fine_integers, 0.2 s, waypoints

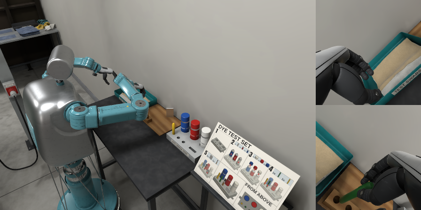R 528 -34 157, 8 -1 -100, 100 -1 8, 10, tips 16 33 125, 21 58 125, 4 57 125. L 460 230 191, 14 -1 -99, -99 9 -14, 33, tips 15 -23 124, 21 -71 125, 4 -71 125. Base. Camera -149 -1219 1038, 47 67 -57, 80 -60 -4
52758,-3441,15697,21882,21644,861,959,1588,3297,12451,2136,5767,12517,372,5745,12547,45958,23008,19119,-20527,22483,-1542,3279,1492,-2288,12413,2096,-7056,12516,437,-7078,12491,0,0,0

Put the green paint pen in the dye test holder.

51509,-5515,16396,22067,21449,853,0,1588,4500,12052,2036,5167,12217,456,5191,12356,45953,22993,19124,-20527,22480,-1536,3306,1486,-2300,12413,2070,-7046,12523,439,-7072,12495,-3,18,0
